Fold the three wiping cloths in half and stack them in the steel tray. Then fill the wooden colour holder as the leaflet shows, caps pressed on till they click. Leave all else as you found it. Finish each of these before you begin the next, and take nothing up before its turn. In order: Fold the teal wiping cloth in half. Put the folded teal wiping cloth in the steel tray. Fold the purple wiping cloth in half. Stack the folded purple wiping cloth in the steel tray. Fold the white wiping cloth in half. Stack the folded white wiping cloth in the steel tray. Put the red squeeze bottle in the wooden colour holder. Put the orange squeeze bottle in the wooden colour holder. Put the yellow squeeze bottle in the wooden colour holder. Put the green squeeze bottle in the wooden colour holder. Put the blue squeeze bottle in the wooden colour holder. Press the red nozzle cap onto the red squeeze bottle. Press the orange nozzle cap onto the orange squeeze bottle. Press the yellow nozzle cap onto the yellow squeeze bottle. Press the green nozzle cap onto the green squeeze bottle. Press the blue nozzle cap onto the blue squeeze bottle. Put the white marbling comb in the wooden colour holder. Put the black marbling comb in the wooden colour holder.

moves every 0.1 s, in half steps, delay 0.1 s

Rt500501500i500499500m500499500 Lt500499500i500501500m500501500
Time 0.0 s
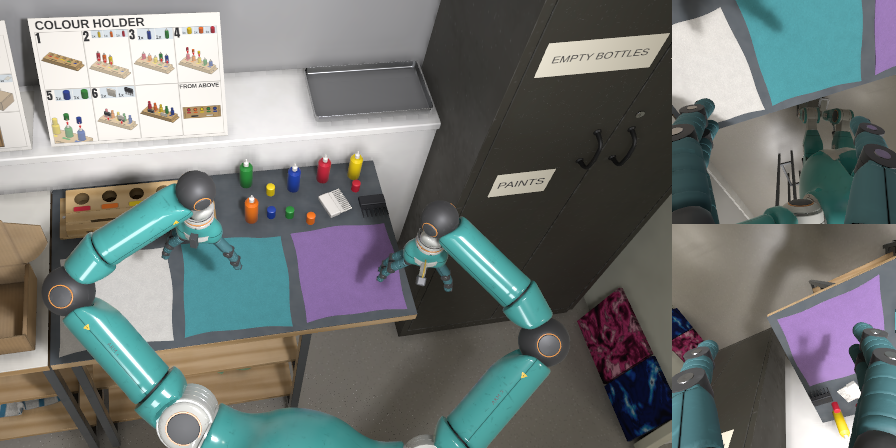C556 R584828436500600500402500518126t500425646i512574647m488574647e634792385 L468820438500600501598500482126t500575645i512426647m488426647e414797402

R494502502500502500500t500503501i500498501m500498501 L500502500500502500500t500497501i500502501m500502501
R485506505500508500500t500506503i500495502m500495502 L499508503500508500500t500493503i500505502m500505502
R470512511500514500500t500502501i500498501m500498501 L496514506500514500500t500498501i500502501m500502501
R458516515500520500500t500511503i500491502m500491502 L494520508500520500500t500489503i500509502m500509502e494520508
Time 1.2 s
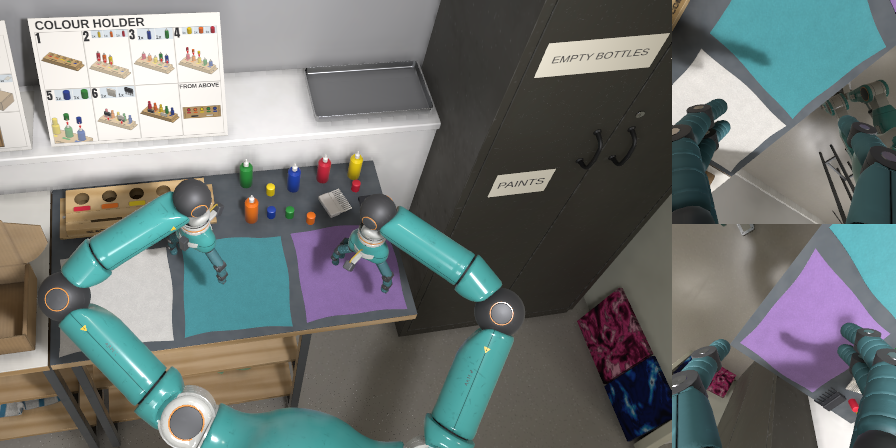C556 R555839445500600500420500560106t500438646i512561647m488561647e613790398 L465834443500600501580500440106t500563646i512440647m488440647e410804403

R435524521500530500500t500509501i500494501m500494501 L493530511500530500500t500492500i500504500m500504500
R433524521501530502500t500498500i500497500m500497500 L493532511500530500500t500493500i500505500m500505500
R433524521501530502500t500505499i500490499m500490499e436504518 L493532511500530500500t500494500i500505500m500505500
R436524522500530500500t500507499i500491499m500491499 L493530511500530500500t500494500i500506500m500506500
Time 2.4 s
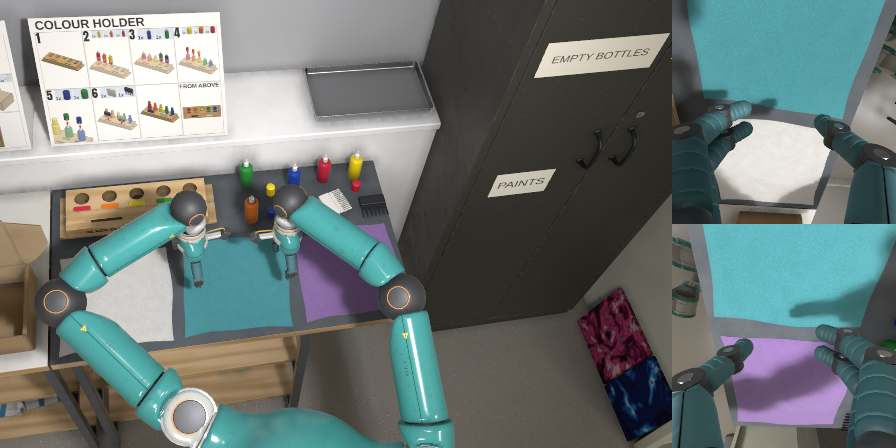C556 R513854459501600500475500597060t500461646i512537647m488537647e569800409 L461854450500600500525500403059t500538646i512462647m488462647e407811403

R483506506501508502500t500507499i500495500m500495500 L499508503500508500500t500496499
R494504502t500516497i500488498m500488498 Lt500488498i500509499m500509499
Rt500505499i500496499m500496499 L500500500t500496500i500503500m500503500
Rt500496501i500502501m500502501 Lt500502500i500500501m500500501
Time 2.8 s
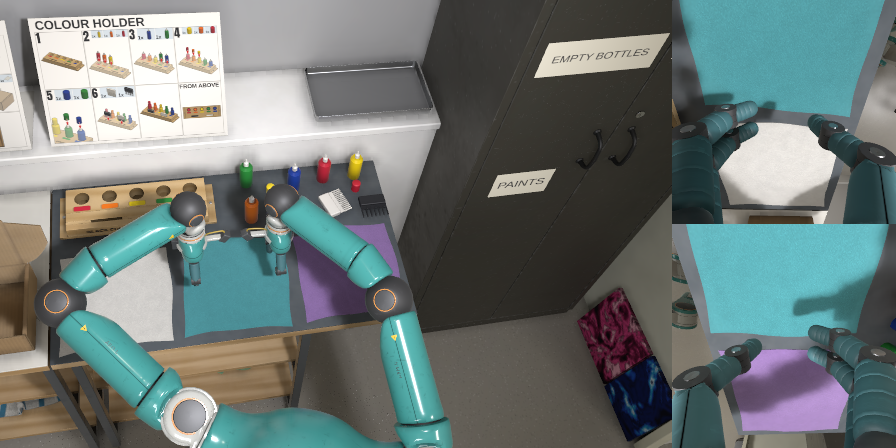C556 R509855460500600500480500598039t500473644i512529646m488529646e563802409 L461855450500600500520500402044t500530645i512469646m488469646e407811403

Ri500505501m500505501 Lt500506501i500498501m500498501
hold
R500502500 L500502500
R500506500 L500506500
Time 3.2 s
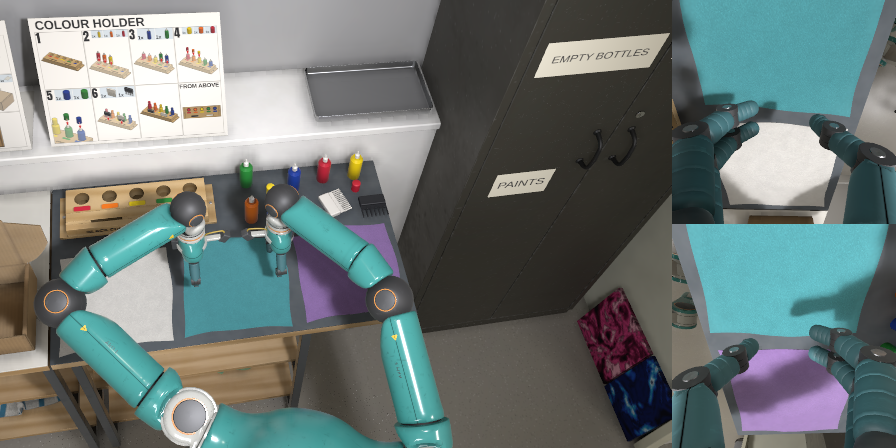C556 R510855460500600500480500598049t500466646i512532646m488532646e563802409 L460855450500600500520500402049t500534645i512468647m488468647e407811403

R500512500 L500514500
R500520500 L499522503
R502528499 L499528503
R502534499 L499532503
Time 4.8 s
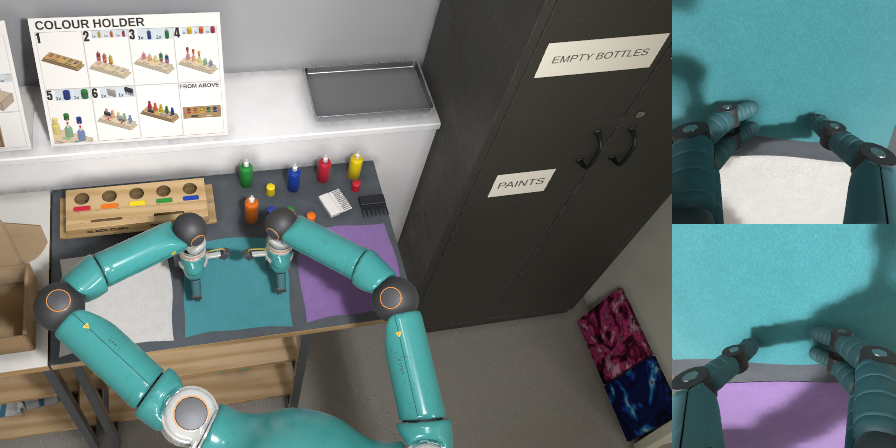C556 R510876460500600500480500598050t500466646i512533646m488533646e568811413 L460876452499600500520500402050t500534646i512468647m488467647e405815403

hold
Li500499499m500499500
R500504500e496496499 L500506500
R500506500
L500506500m500499500
hold
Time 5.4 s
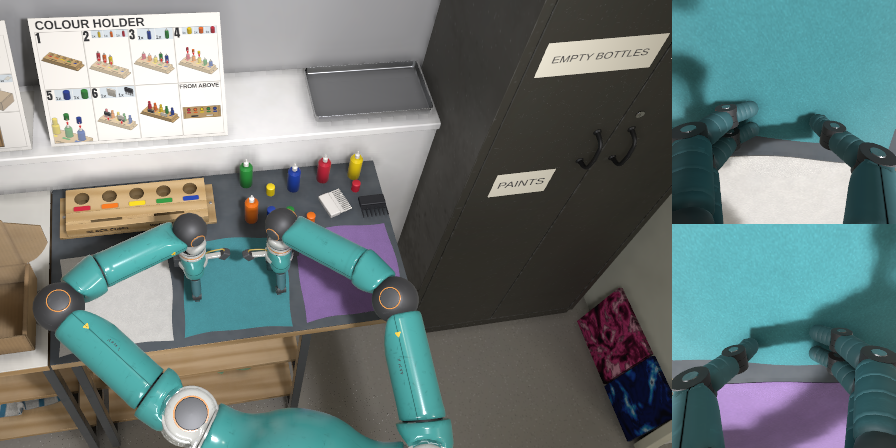C556 R510876460500600501480499598050t500466646i512533646m488533646e568810413 L460876452499600501520501402050t500534646i512467646m488467646e405815403

hold
Rt500502500i500498500m500498500 Lt500497500i500501501m500501501
Rt500506499i500496500m500496500 Lt500494499i500504500m500503500
Rt500513497i500491498m500491498 Lt500485497i500510499m500510499
Rt500518495i500487497m500486497 Lt500480494i500515497m500515497
Rt500497501i500501501m500499501 L501504497497500499500t500504501i500500501m500500501
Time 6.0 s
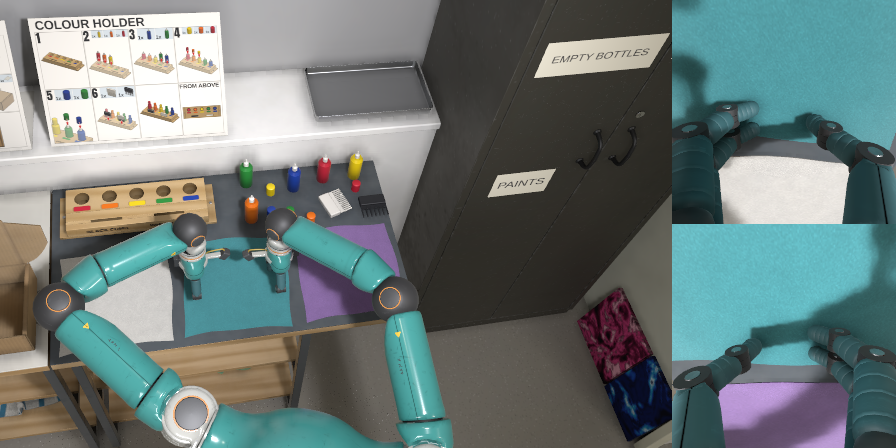C556 R510876460500600501480499598041t500472645i512529646m488531646e568810413 L460876452499600501520501402041t500528645i512469646m488469646e405815403

Ri500506502m500504502 Lm500495502
Rt500489503m500508502 Li500493502m500491502
Ri500506501m500508502 Li500494501m500492502
Ri500505500 Li500494501m500492501
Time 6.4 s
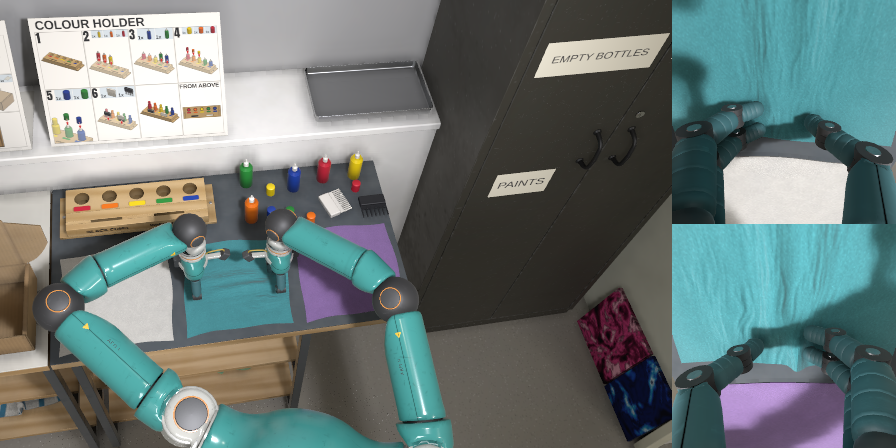C556 R510876460500600501480499598040t500470645i512528646m488527646e568810413 L460876452500600500520500402040t500530645i512472646m488474646e405815403

R501502502m500507501 L499502503500500500500i500494501m500491502
Ri500504500m500507501 Li500494501
Ri500501500m500507501 Li500495501m500492502
Ri500499500m500507501 Li500496501m500492501
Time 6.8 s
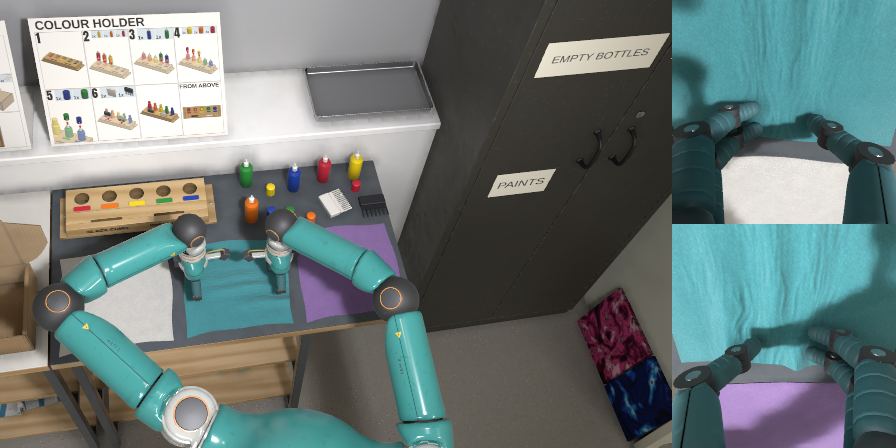C556 R510876460500600501480499598045t500469646i512532646m488529646e568810413 L460876452500600501520501402044t500532646i512469647m488471646e405815402

R499502503
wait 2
Rt500501500m500504501 Lt500499500i500498500m500495501
R501504502t500505499i500497500m500498500 Lt500497499i500502499m500501500
Rt500515496i500489498m500489498 L499506503t500490498i500508499m500507499
Rt500526491i500480495m500479495 Lt500495500i500505500m500505500
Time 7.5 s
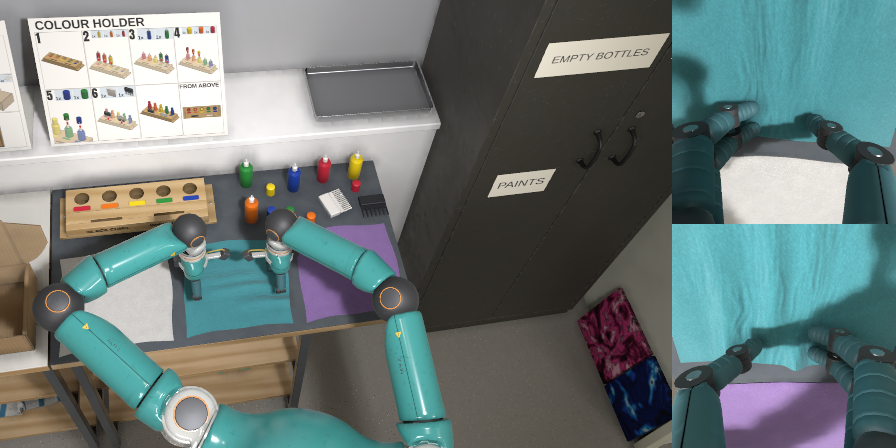C556 R510876460500600501480499598042t500471645i512530646m488531646e568810413 L460876452500600501520501402043t500530645i512469646m488469646e405815402

R500504500t500531486i500475491m500472491 Li500504501
Rt500521491i500481494m500479493 Li500504500m500504500
Rt500506499i500492499m500491498 Lt500494499i500506499m500505500
Rt500498504i500499502m500497501 Lt500485495i500512496m500511497
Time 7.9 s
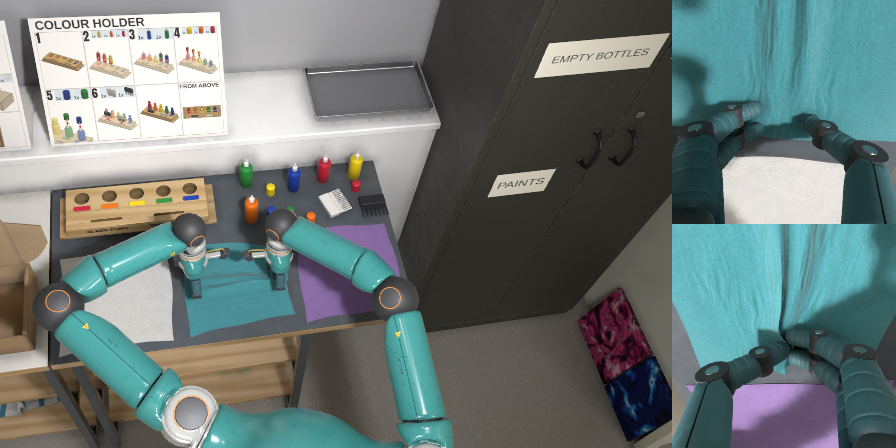C556 R510877460500600500480499598000t500497636i512510641m488511642e568810413 L460876452500600501520501402036t500525645i512472647m488472646e405815402

Rt500496505i500501503m500499502 Lt500478491i500518494m500518495
Rt500493505i500503503m500502502 Lt500477489i500519493m500523493
Rt500488505i500508503m500508503 Lt500487495i500512497m500515496
R500504500t500485505i500510503m500511503 Lt500518508i500490505m500491504
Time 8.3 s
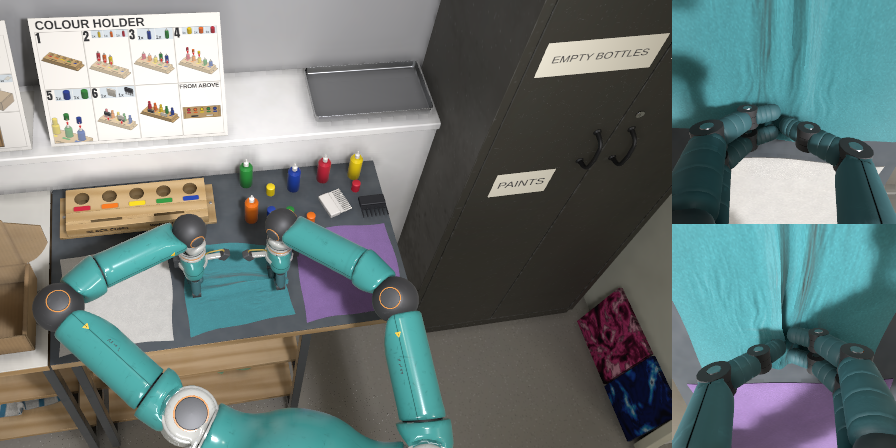C556 R510876460500600500480499598003t500492642i512512644m488511644e568810413 L460876452500600501520501402000t500502636i512491641m488490641e405815402

Rt500487503i500509502
Ri500508501m500510502
Rt500494501i500507501m500509502 Li500493502m500492502
Rm500508502 Lt500505502i500494502m500494503
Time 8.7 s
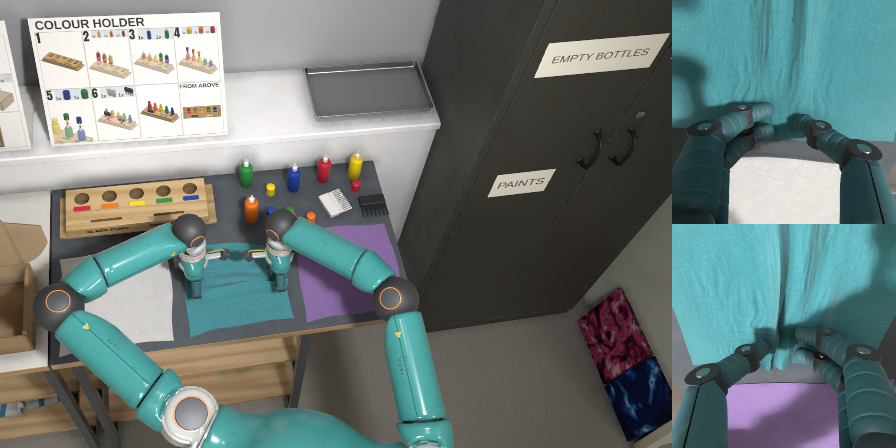C556 R510876460500600500480500598023t500479645i512520646m488518645e568810413 L460876452500600500520500402020t500520644i512482645m488482645e405815402

R500500500t500496501i500505501m500508502 L501502502t500505502m500494503
Rm500508502 Li500494502m500494503
R499502503t500499500i500502501m500507502 Lt500504501m500493502
Rt500502500i500499501
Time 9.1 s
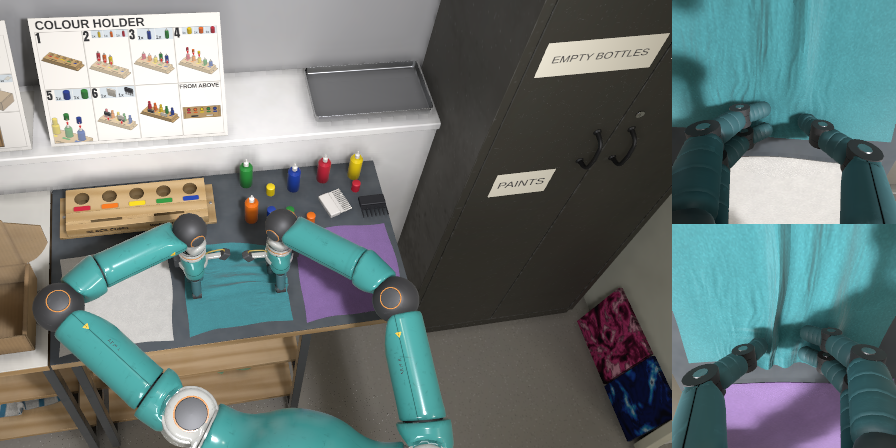C556 R510876459500600501480499598031t500475646i512524647m488522646e568810413 L460876452500600500520500402026t500523646i512479647m488481646e405815403

Ri500498500 L499504503i500496501m500492501
Rt500504499i500498499m500499500
Rt500507498i500494498m500494499 Lt500501500m500492502
Rt500508497i500494498m500493498
Rt500504499i500496499m500495499
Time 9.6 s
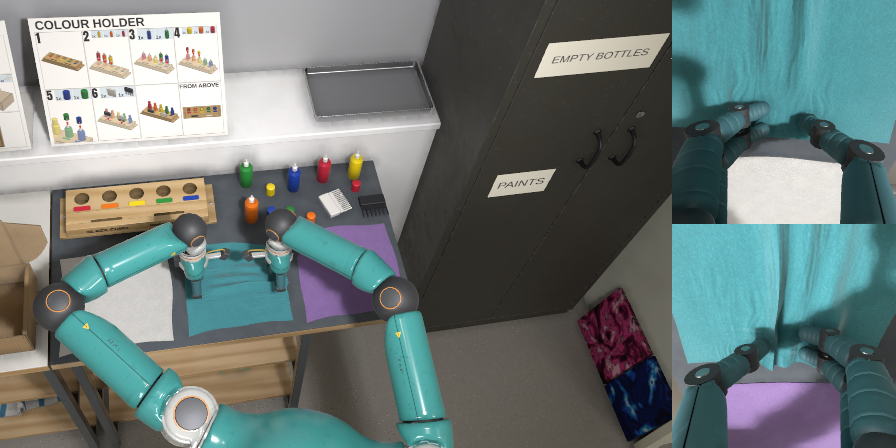C556 R510876460500600501480499598025t500479645i512521646m488521646e568810413 L460876452500600500520500402029t500524646i512479647m488478646e405815403

Ri500499500
Rt500498501m500499500 Lt500500499
Ri500501501m500500501
Lt500499500
Rt500499501 Lm500495501
Rt500501500i500499500m500498500
R501504502 Lt500499500
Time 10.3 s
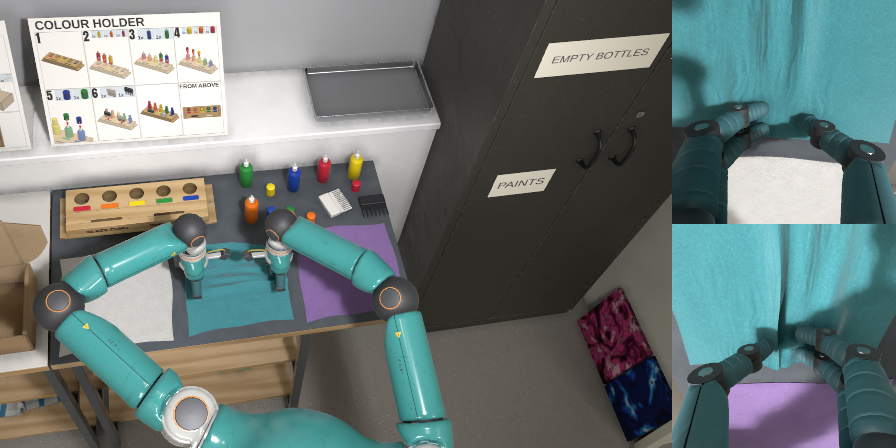C556 R510876460500600501480499598019t500482645i512519646m488518646e568810413 L460876452500600501520501402028t500523646i512478647m488478647e405815403

Rt500505499i500496499m500495499
R500504500t500512496i500490497m500490497
Rt500520491i500484494m500484494 Lm500495502
Rt500516493m500486495
Rt500507498i500493499m500492498 Li500498501
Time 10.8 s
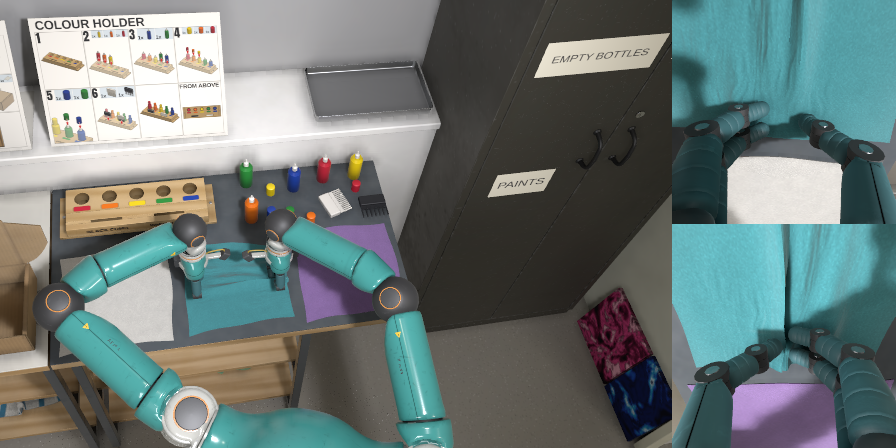C556 R510877460500600500480499598000t500493641i512510643m488510644e568810413 L460876452500600501520501402028t500523646i512478647m488478646e405815403

Rt500509496i500492498m500490497
Rt500518489i500484493m500482492 Li500498500
Rt500521487i500482491m500480490 Lm500495501
Rt500522487m500480490 Li500498500
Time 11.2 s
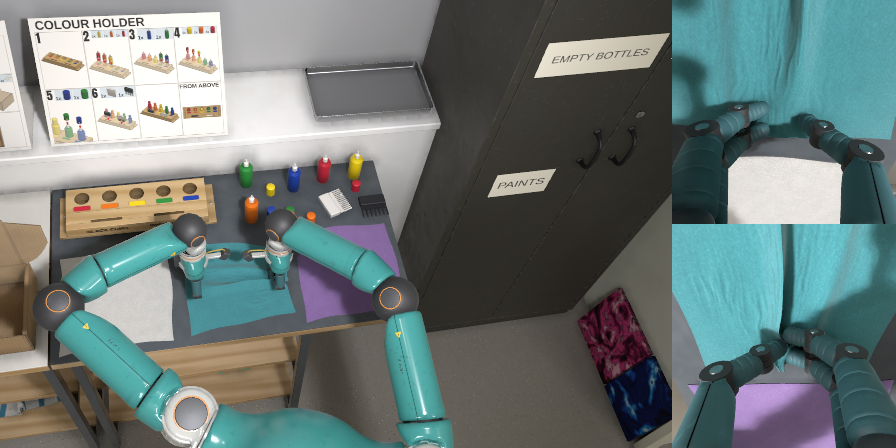C556 R510876460500600500480499598000t500495641i512507643m488508644e568810413 L460876452500600501520501402028t500523646i512478647m488478647e405815403

hold
Li500499500
Ri500482491m500479489
Rt500522486 Li500500501
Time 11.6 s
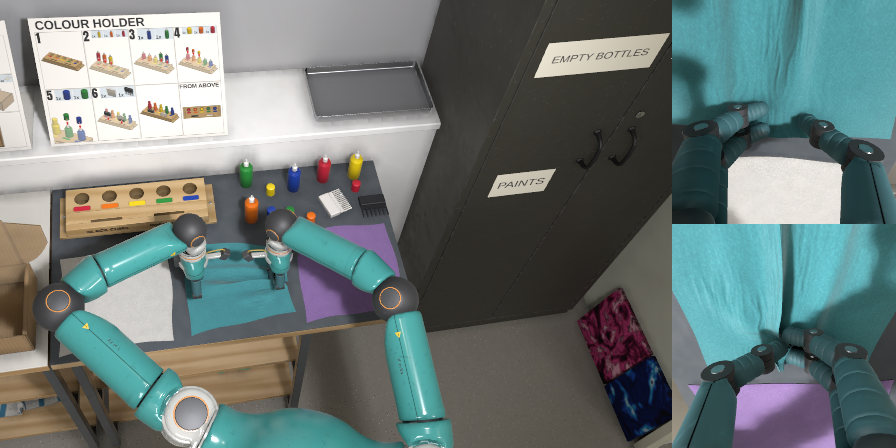C556 R510876460500600500480499598000t500495641i512506644m488508644e568810413 L460876452500600501520501402028t500523646i512478647m488478647e405815403

Lm500495502
Lt500501500i500499501m500494502
L498502501i500498500
R501500502 L498500501t500503500i500496500m500492501
R503498501 L501498502m500492501
R501496502 L501494502t500505500i500496500m500489501
R500492500 L503492501m500492500
R500490500 L503492503t500505500i500496500m500496499
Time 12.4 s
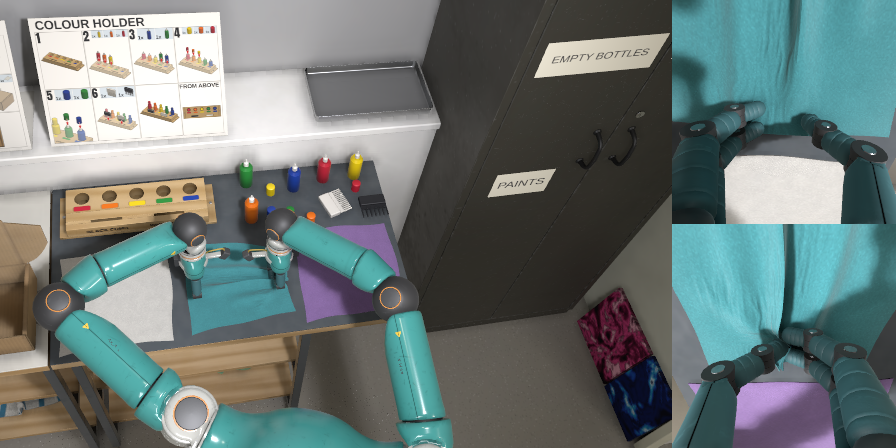C556 R510876460500600500480500598000t500496641i512506644m488508644e568810413 L460875452500600500520500402037t500526646i512474647m488471648e405815403

R500490500 L505494502t500505500i500496500m500500499
R500490500 L507496502t500506500i500494500m500499499
R500490500 L507498502t500505500
R500492500 L505500502t500505500i500495500m500497500
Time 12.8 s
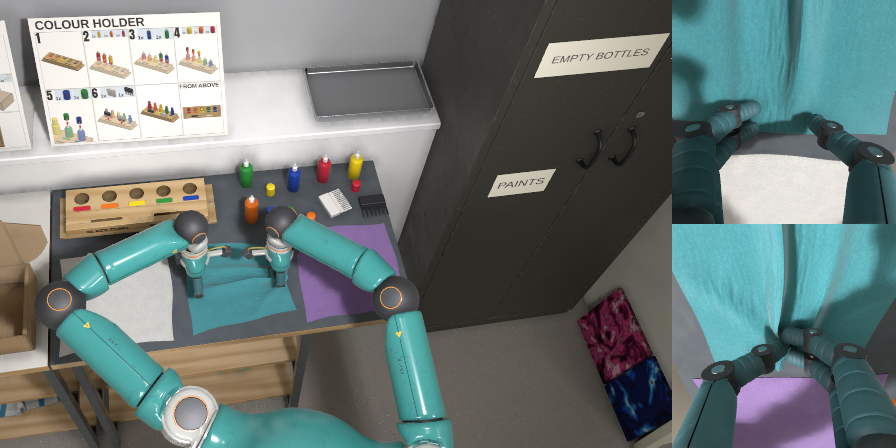C556 R510874460500600500480500598000t500496641i512506644m488508644e568809412 L461874452500600500520500402047t500532646i512469647m488467647e406815403

R500494500 L504500501
R500496500 Lm500498500
hold
hold
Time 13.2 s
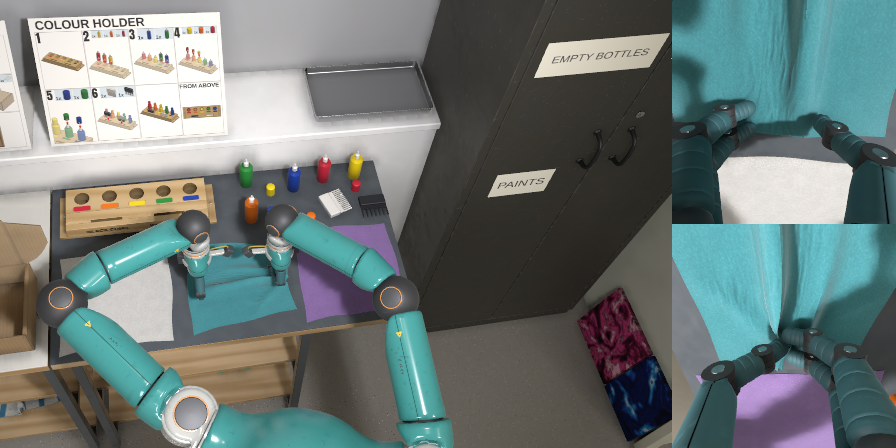C556 R510872460500600500480500598000t500496641i512506644m488508644e568808412 L462874453500600500520500402055t500537646i512465647m488465647e407815404

hold
hold
hold
L501502502
Lt500501500i500498500m500499500
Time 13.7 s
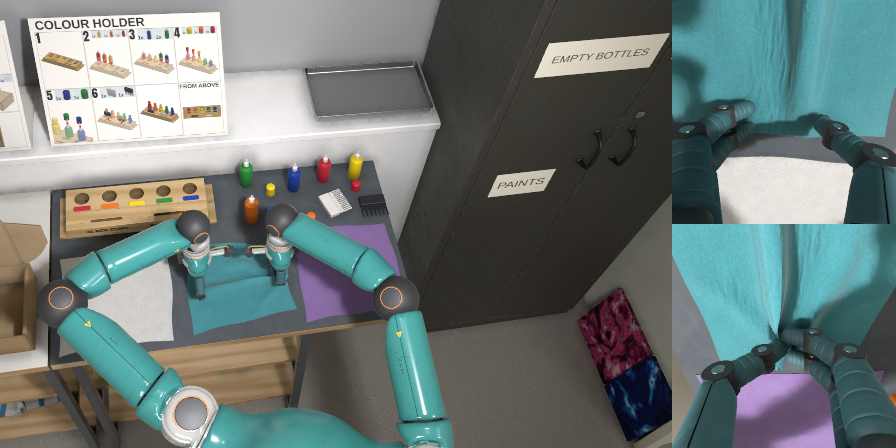C556 R510872460500600500480500598000t500496641i512506644m488508644e568808412 L462874453500600500520500402056t500537646i512465647m488464647e407815404

L500506500
L500508500t500502500m500498500
L500510500
L502510499t500502500i500498500m500498500
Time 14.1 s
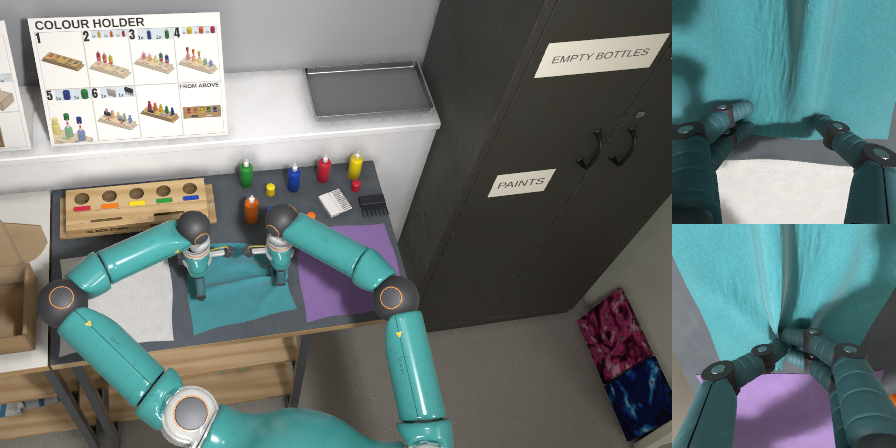C556 R510872460500600500480500598000t500496641i512506644m488508644e568808412 L462875453500600500520500402058t500538646i512463647m488463647e407815404

L502510499
L500510500
L500510500i500498500
L500512500m500498500
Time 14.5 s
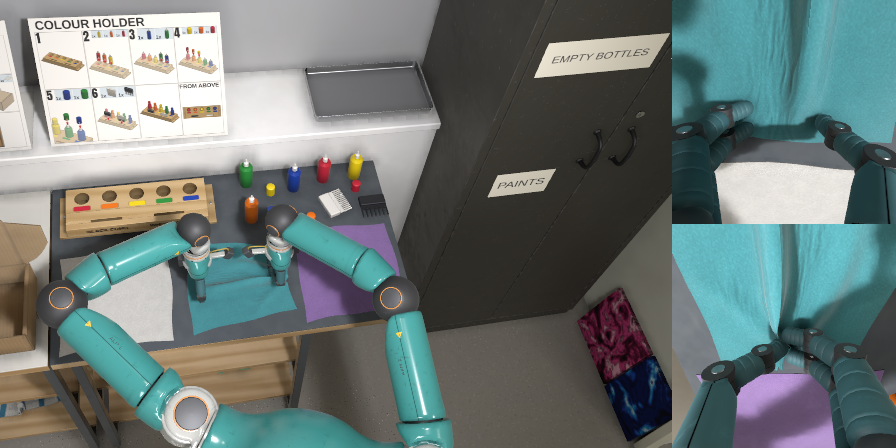C556 R510872460500600500480499598000t500496641i512506644m488508644e568808412 L462876453500600501520501402060t500540646i512463647m488463646e406815404

hold
Li500497500
Lm500497501
hold
Lt500496500i500503501m500503501
Lt500495500i500504501m500504501
Li500505501
Lt500495500i500505500m500505500
L502512499496502499500t500495500i500505500
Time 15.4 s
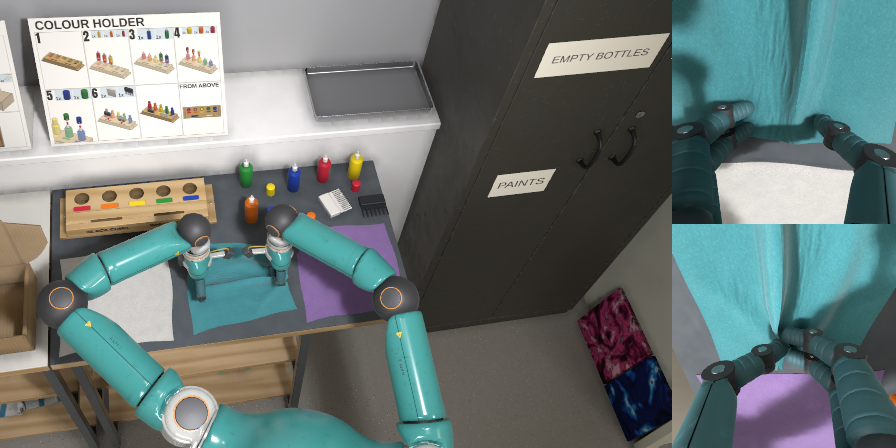C556 R510872460500600500480500598000t500496641i512506644m488508644e568809412 L462876453500600502520502402057t500538646i512464647m488464646e406815404

Lt500495500i500505500m500505500
Lt500495500m500500501
Lt500495500i500505500
Lt500495500
Lt500494500i500501500
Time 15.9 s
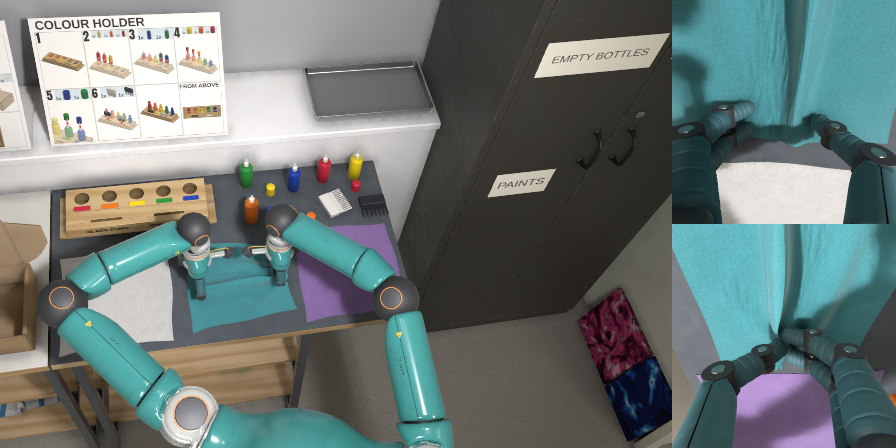C556 R510872460500600500480500598000t500496641i512506644m488508644e568808412 L462876453500600501520501402054t500535646i512464647m488464646e407815404

L501512497t500499499
Lt500486497i500511499m500510499
Lt500474492i500521496m500521496
Lt500466486i500529492m500529492
Lt500473488i500528492m500529492
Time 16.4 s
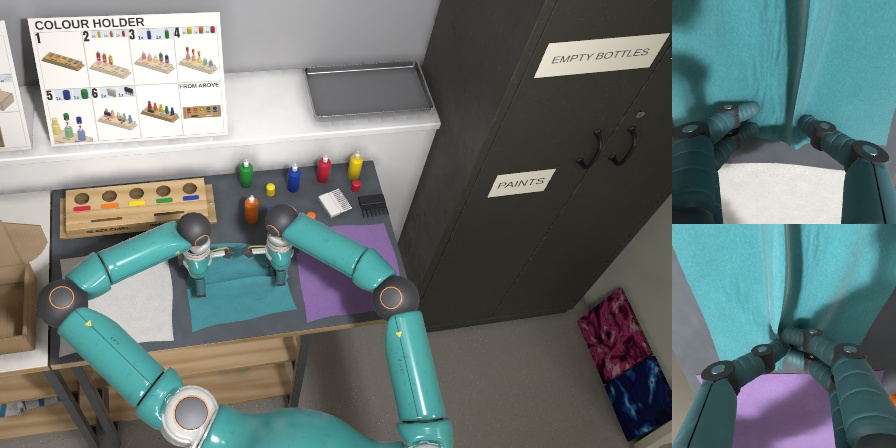C556 R510872460500600500480500598000t500496641i512506644m488508644e568809412 L462876453500600502520502402026t500516641i512475645m488471645e407815404

Lt500483492i500520493m500524493
Lt500491498i500513497m500514497
Lt500493500i500511498m500511498
Lt500516512i500490507m500490507
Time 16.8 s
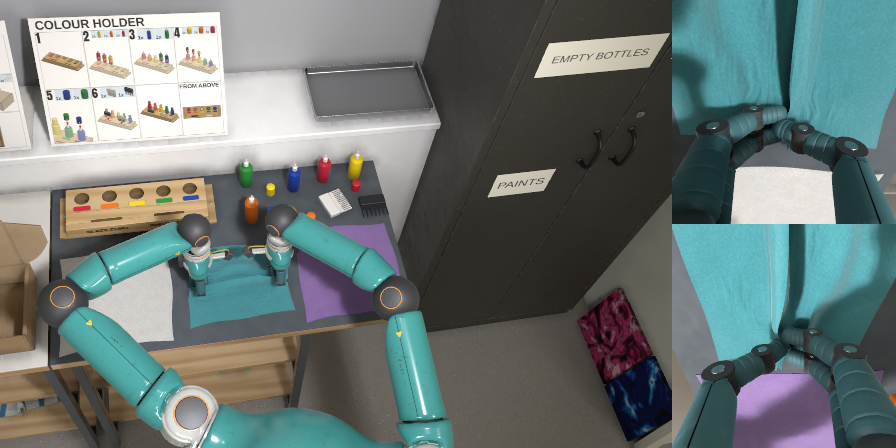C556 R510872460500600500480500598000t500496641i512506644m488508644e568808412 L462877453500600500520500402000t500498635i512495640m488494640e407815405

Lt500512510i500494506m500494506
L500500500t500508508i500496505m500496505
Lt500501504i500499503m500498503
Lt500500503i500501502m500501502
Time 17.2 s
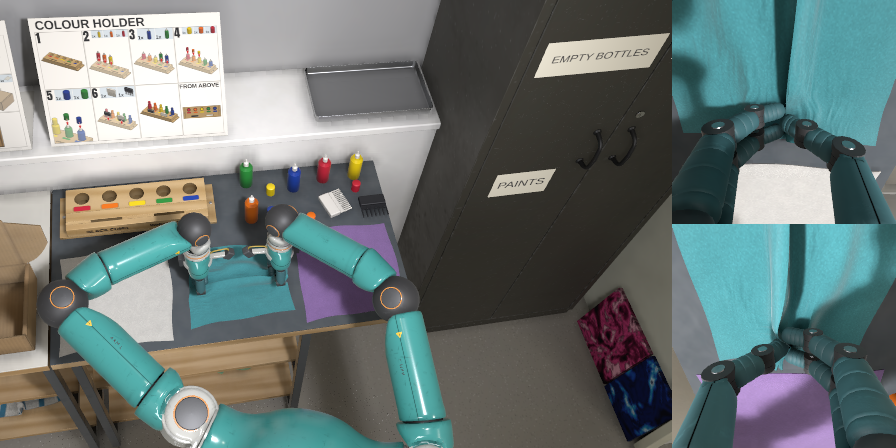C556 R510872460500600500480500598000t500496641i512506644m488508644e568808412 L463876453500600500520500402000t500504643i512493645m488493645e407815405

Lt500499502i500503501m500502501
Lt500499502i500504501m500503501
Lt500498501i500505500m500504500
Li500506500m500505500
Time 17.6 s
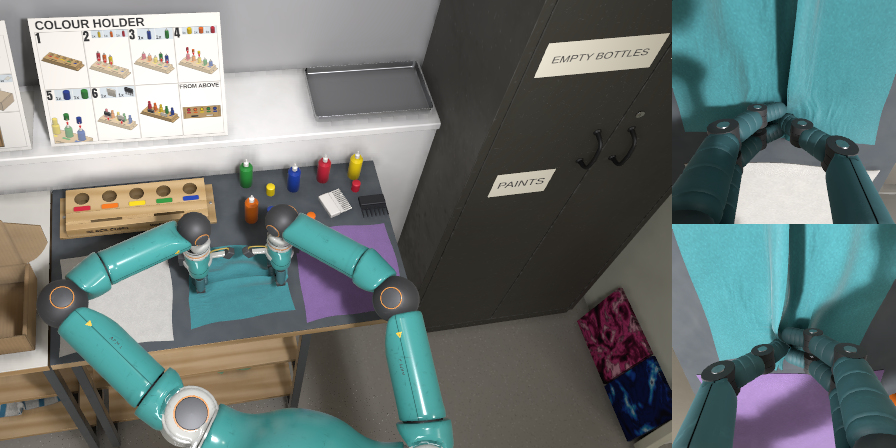C556 R510872460500600500480500598000t500496641i512506644m488508644e568808412 L463876453500600500520500402000t500503645i512494647m488494647e407815405

L500508500m500505500
L500506500t500491496i500509496m500507497
L499504498t500478487i500519490m500517491
L499498498t500469478i500527484m500525485
L499492498t500470478i500526484m500524485
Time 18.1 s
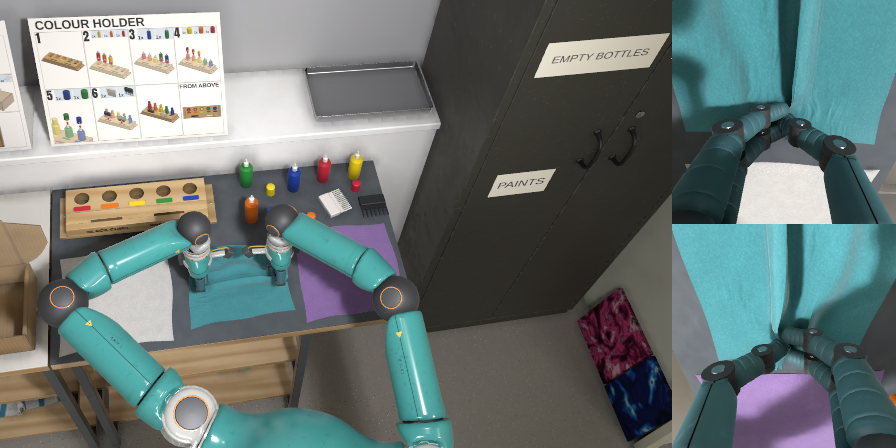C556 R510872460500600500480500598000t500496641i512506644m488508644e568809412 L463876453500600500520500402000t500501645i512497647m488497647e407815405

L500490500
L500490500t500477482i500520487
L500492500t500482486i500515491m500515491
hold
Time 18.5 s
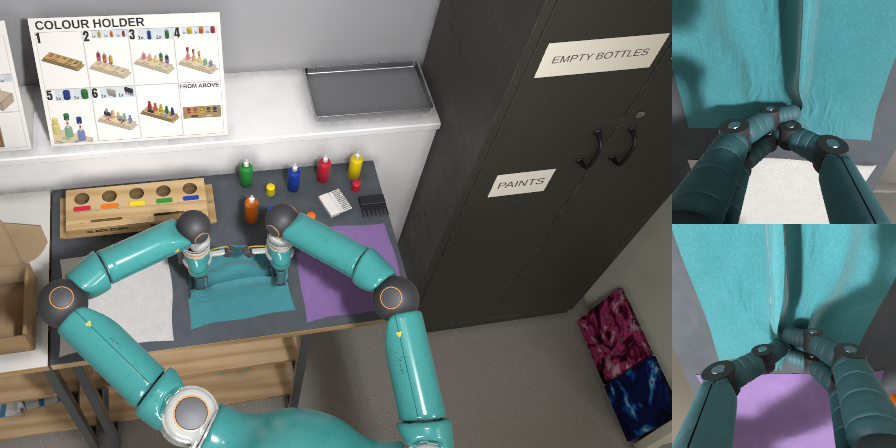C556 R510872460500600500480500598000t500496641i512506644m488508644e568808412 L462874452500600500520500402000t500491639i512507642m488506642e407815404

L500498500
Lt500484487i500516490m500516490
Lt500485488
hold
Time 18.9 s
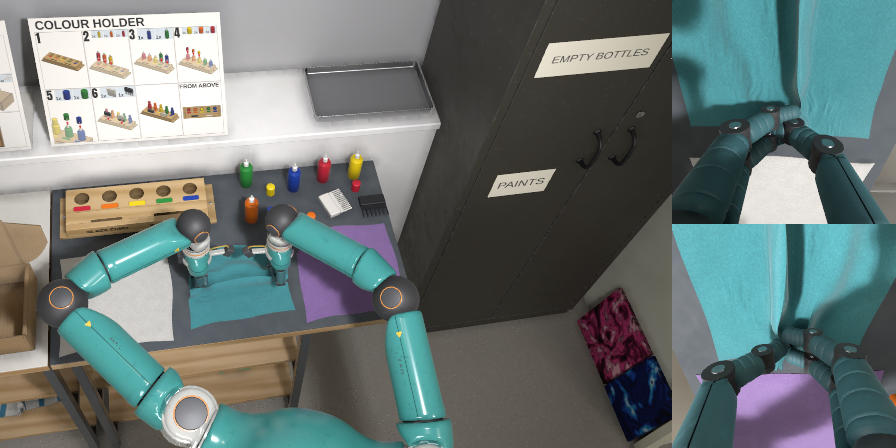C556 R510872460500600500480500598000t500496641i512506644m488508644e568808412 L462873452500600500520500402000t500489639i512507642m488506642e407815404

hold
hold
hold
hold
Lt500485488
hold
hold
Lt500484487
hold
hold
Lt500485488
hold
hold
hold
hold
Lt500485488
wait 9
L500498500t500485489i500514491m500514491
L500496500t500495496i500504496m500504496
Lt500516504i500482503m500482503
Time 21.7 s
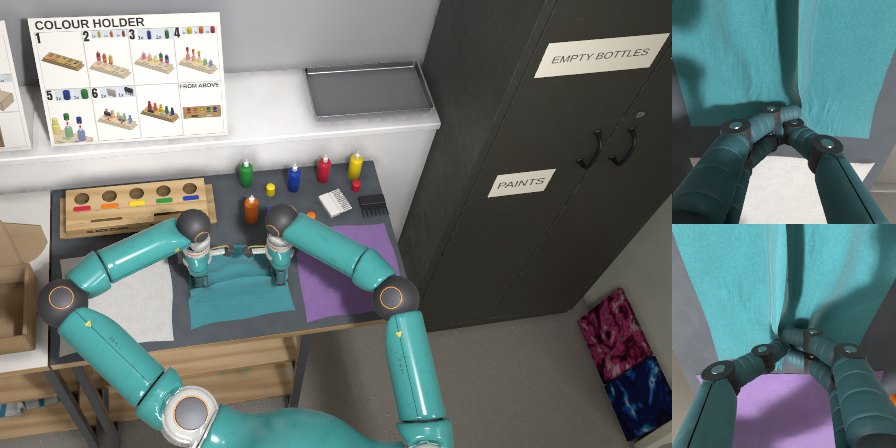C556 R510872460500600500480500598000t500496641i512506644m488508644e568808412 L462873452500600500520500402000t500489639i512507642m488506642e407815404

Lt500540507i500468504m500471504
Lt500540507m500466504
Lt500539509
Lt500522503i500478503m500479503
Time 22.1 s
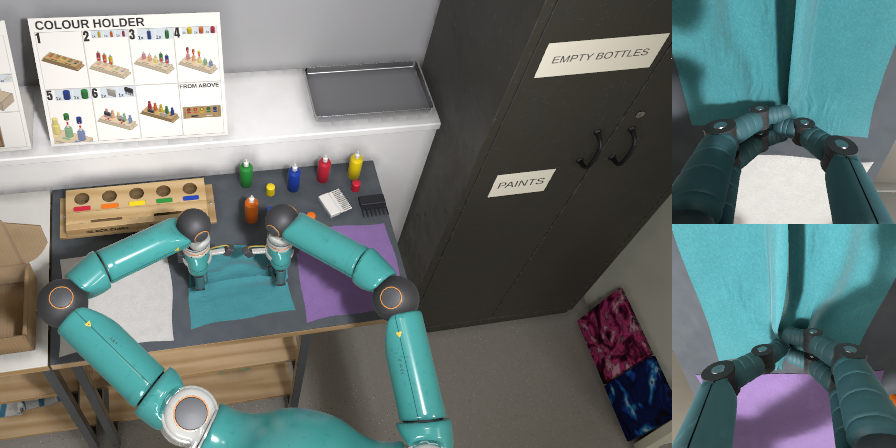C556 R510872460500600500480500598000t500496641i512506644m488508644e568808412 L462873452500600500520500402003t500509642i512490644m488489644e407815404

Lt500508500
hold
Lt500502499
hold
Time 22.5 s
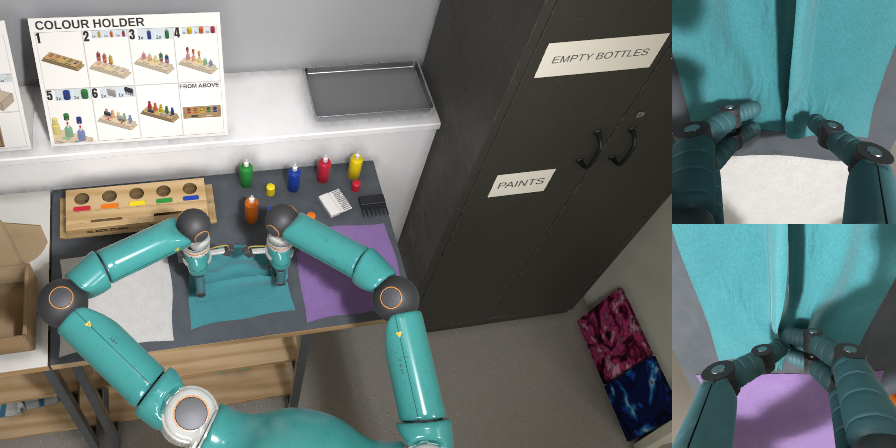C556 R510872460500600500480500598000t500496641i512506644m488508644e568808412 L462873452500600500520500402045t500532646i512469647m488469647e407815404

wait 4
L500504500
L500506500
L500508500
L500510500
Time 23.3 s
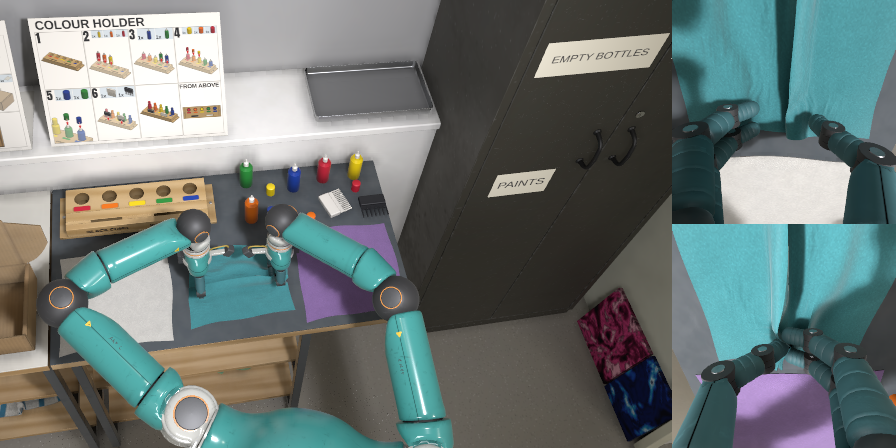C556 R510872460500600500480500598000t500496641i512506644m488508644e568808412 L462873452500600500520500402047t500533645i512468647m488468647e407815404

L502510499
L502510499
L500510500
L500508500
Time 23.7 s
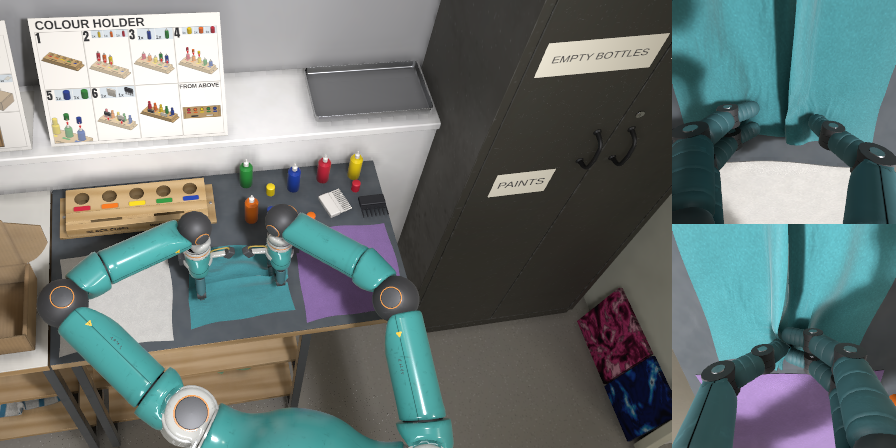C556 R510872460500600500480500598000t500496641i512506644m488508644e568808412 L463875452500600500520500402047t500533645i512468647m488468647e407815405

L499506498
hold
hold
Lt500496500i500504500m500504500
Lt500495500i500505500m500505500
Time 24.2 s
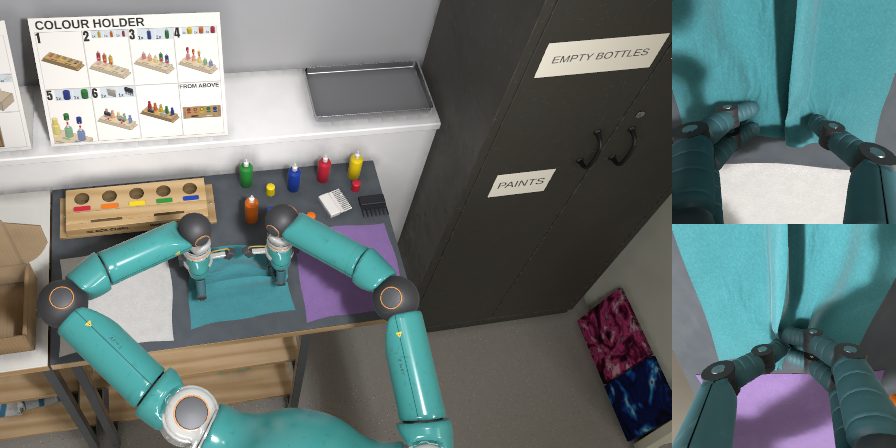C556 R510872460500600500480500598000t500496641i512506644m488508644e568808412 L463876452500600501520501402047t500533645i512468646m488468646e407815404

hold
L499506498t500495500i500505500
Lt500495500i500505500m500505500
Lt500495500i500505500
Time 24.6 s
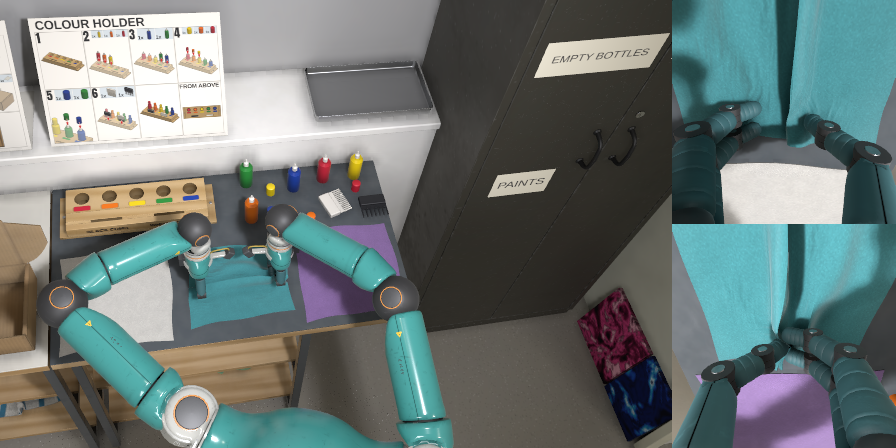C556 R510872460500600500480500598000t500496641i512506644m488508644e568808412 L463876453500600501520501402040t500528645i512471647m488470646e407815404

Lt500495500i500505500m500500501
Lt500495500i500506500
Lt500495500
Lt500495500i500506499
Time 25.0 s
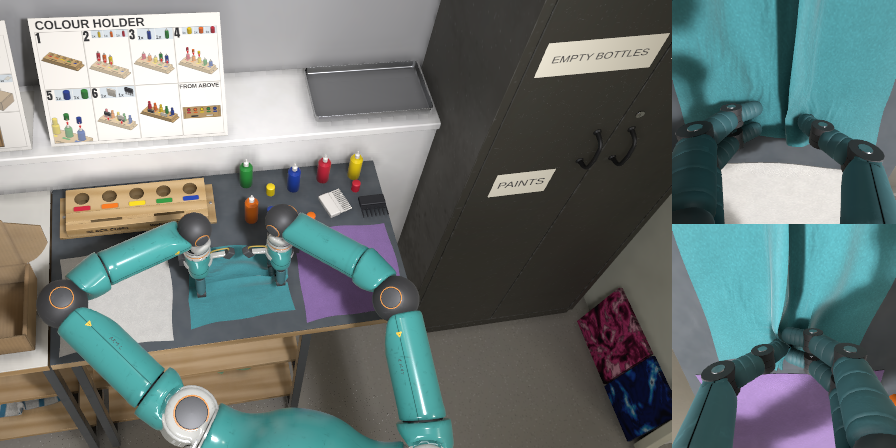C556 R510872460500600500480500598000t500496641i512506644m488508644e568808412 L463876453500600501520501402034t500522645i512472647m488470647e407815404

Lt500495500i500502499
Lt500495500
Lt500495500
Lt500495500m500501500
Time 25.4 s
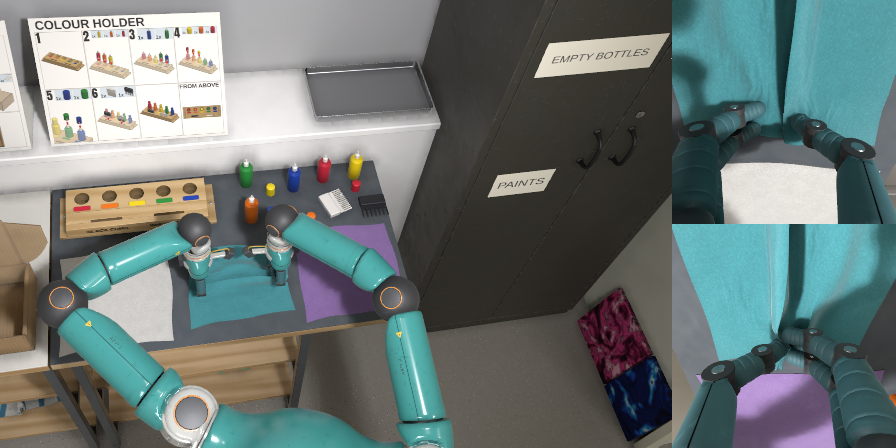C556 R510872460500600500480500598000t500496641i512506644m488508644e568808412 L463876452500600501520501402026t500515646i512474646m488469647e407815404

Lt500495500
Lt500494500
Lt500493497i500505499m500506499
Lt500481490i500515496m500518496
Lt500471482i500524492m500527492
Lt500475483i500523491m500528491
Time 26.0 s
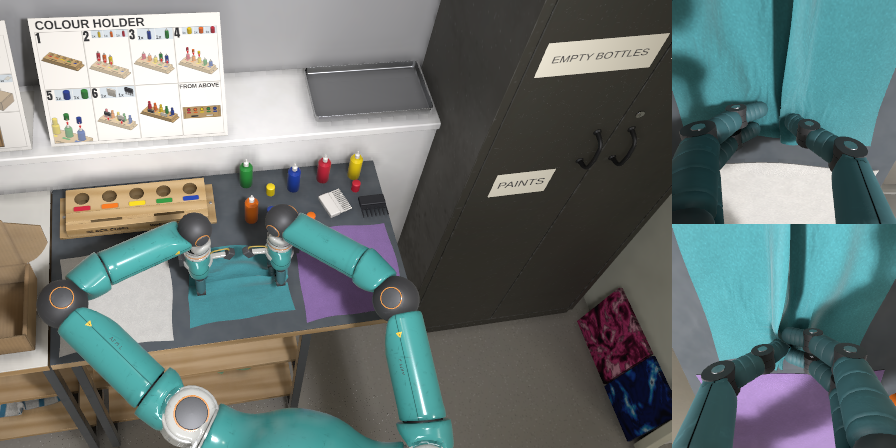C556 R510872460500600500480500598000t500496641i512506644m488508644e568809412 L463876452500600501520501402014t500506643i512479645m488470646e407815405

Lt500484490i500517493m500520493
Lt500488494i500514495m500515495
hold
Lt500487492i500514494m500515494
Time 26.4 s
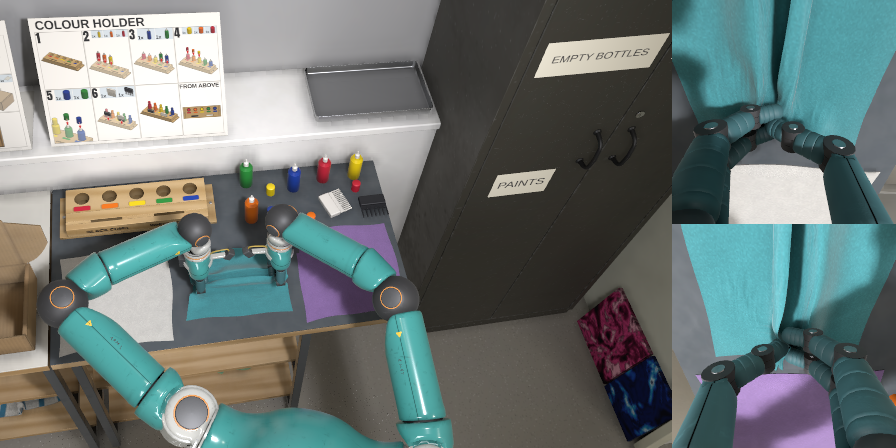C556 R510872460500600500480500598000t500496641i512506644m488508644e568808412 L463876452500600500520500402000t500491636i512491642m488486643e407815405

Lt500486490i500516493m500517493
hold
Lt500485490
hold
Li500516492m500516493
